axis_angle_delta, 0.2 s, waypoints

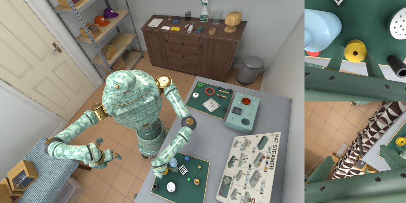R 408 -244 282, 0 0 -100, 0 100 0, 110. L 516 7 44, 0 -1 -100, 70 -72 0, 48. Base. Camera 698 72 1072, -58 4 -81, 34 92 -19

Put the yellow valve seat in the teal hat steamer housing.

right position: 0.0 0.0 0.0
left position: -0.1 0.4 3.8; rotation: 0.35 -0.91 -0.21 0.1; gripper: 4.2
base: 0.0 0.0 0.0
